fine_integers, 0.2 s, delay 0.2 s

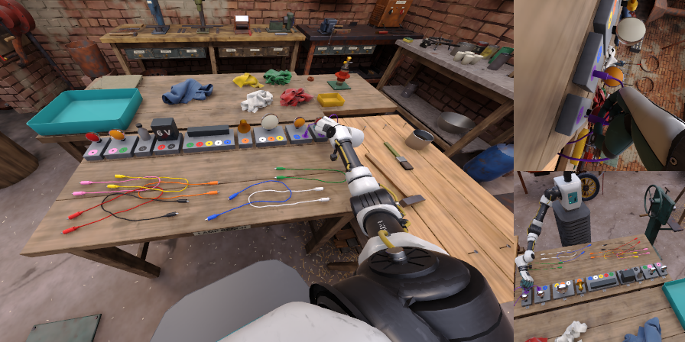R 618 -639 867, 58 -66 -48, 77 64 4, 2, tips 17 33 107, 18 57 109, 7 45 63, -10 43 56, -22 42 51. Base. Camera 100 -37 1391, 57 -27 -78, -39 -92 3
61806,-63923,86659,9148,18991,-4964,236,1749,3347,10672,1837,5655,10854,676,4509,6277,-1002,4257,5591,-2189,4220,5091,0,0,0

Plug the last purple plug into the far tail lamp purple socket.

61749,-63984,85921,9145,19310,-4792,0,1782,3955,10356,1947,4901,10432,678,4512,6270,-1052,4211,5645,-2152,4220,5090,5,-4,1
